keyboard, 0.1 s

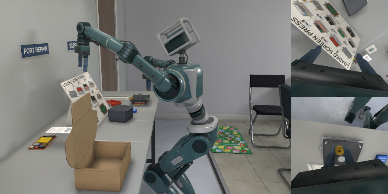R 17 396 1928, -1 100 0, 25 0 -97, 26. L -346 172 1447, -11 99 6, 42 10 -90, 110. Base. Camera 504, 0 23 97, 100 1 0

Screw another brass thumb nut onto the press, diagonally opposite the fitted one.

R> x8 B 3 -10 0.0
